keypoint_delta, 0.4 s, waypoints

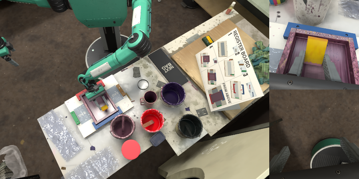R -742 907 574, 1 100 0, -41 1 91, 110. L -187 1011 288, 43 63 -65, -84 0 -55, 38. Base. Camera 1056, 1 93 37, 100 -1 0

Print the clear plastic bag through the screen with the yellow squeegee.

R500500500 L474501539506502508490501496 B500500500
